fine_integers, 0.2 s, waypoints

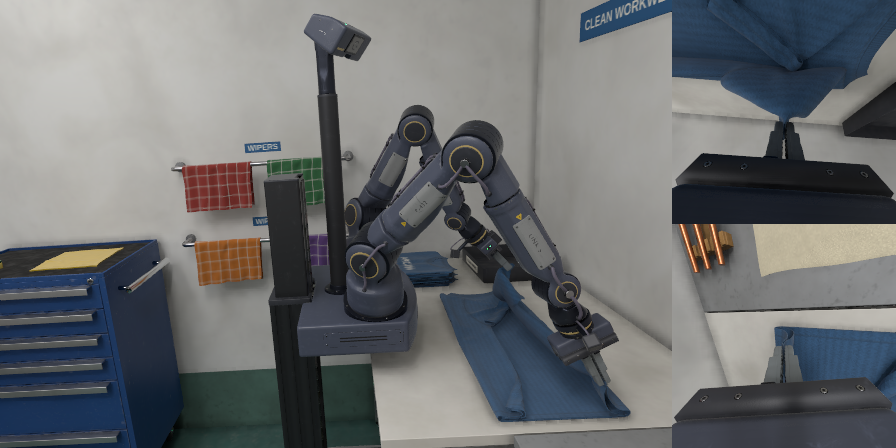R 496 -377 885, 44 0 -90, -90 0 -44, 3. L 485 129 955, 67 0 -75, 0 100 0, 4. Base. Camera 11 -1197 1420, -3 97 -22, 100 2 -7
49634,-37653,88485,-19656,19690,-4549,335,48477,12933,95514,21,24133,-27,356,0,0,0

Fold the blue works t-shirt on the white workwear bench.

46635,-37705,86485,-18785,18788,-5763,154,42478,12831,91514,2,24198,-35,90,16,1,0
